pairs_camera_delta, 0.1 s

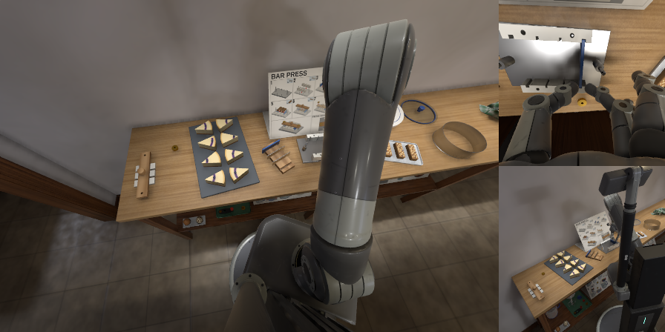R 413 -103 811, 10 53 84, 99 -15 -2, 10, tips 0 -18 176, 30 96 176, 0 15 179, -30 95 176. Base. Camera 755, 0 -47 -88

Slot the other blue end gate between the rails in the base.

position x=-11 y=-14 z=-33 rotation rx=-0.5 ry=-3.8 rz=-5.5 grip=+2 thumb thumb_x=+0 thumb_y=+0 thumb_z=+0 index index_x=+0 index_y=+17 index_z=-10 middle middle_x=+0 middle_y=+1 middle_z=+0 ring ring_x=+0 ring_y=+21 ring_z=-12 | base forward=+0 left=+0 turn_left=+0.0
